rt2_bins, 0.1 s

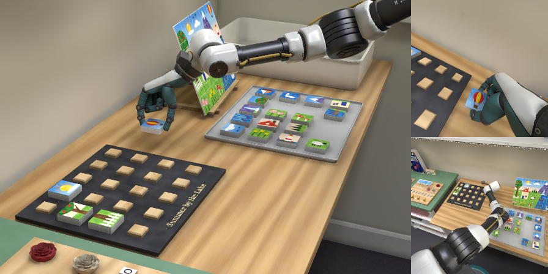R 436 -705 69, 24 14 -96, 50 -87 0, 29, tips 15 16 124, 15 77 126, 6 45 64, -11 43 57, -22 42 52. Base. Camera 1250 456 686, -58 -70 -42, -77 63 3

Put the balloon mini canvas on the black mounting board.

0 128 128 128 128 128 128 216 128 128 128 128 128 128 128 128 128 128 128 128 128 128 128 144 126 128
